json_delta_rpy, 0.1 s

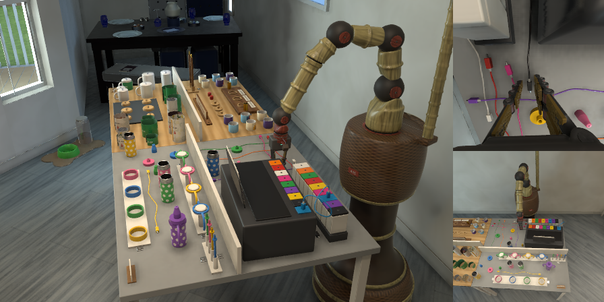R 474 -218 44, -1 -4 -100, 93 -36 1, 27. Base. Camera 1691 1145 1102, -50 -73 -47, -82 57 -1

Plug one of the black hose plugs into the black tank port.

{"arm": {"position": {"x": 0.6, "y": -1.1, "z": -2.4}}}
